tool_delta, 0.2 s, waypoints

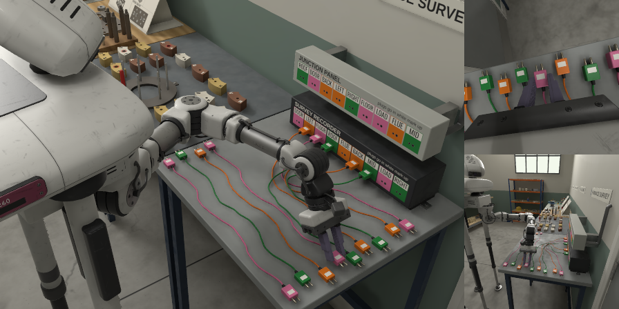R 244 911 819, 29 87 -41, -83 1 -56, 24. Base. Camera 941, 0 60 80, 100 0 0

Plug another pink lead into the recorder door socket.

R504489457506500490476 B500500500
